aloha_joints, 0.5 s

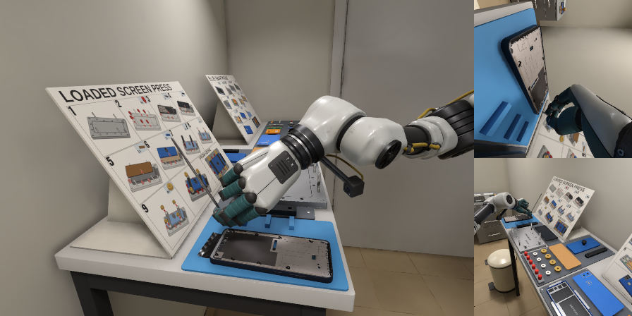R joints 13 47 93 28 -40 -44, 567 -558 38, 47 -66 -59, 82 58 0, 0, tips 15 40 123, 23 51 125, 7 52 124, -10 43 56, -22 42 51. Torso joints 273. Base. Camera 731 -256 240, -51 -80 -31, -83 55 -6
[0.224, 0.829, 1.625, 0.491, -0.696, -0.774, 0.00, 0.015, 0.040, 0.123, 0.023, 0.051, 0.125, 0.007, 0.052, 0.124, -0.010, 0.043, 0.056, -0.022, 0.042, 0.051, 0.273, 0.000, 0.000, 0.000]

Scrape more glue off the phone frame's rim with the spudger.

[0.223, 0.831, 1.616, 0.511, -0.685, -0.793, 0.00, 0.019, 0.054, 0.118, 0.022, 0.045, 0.122, 0.006, 0.045, 0.120, -0.010, 0.043, 0.056, -0.021, 0.042, 0.051, 0.273, 0.000, 0.000, 0.000]
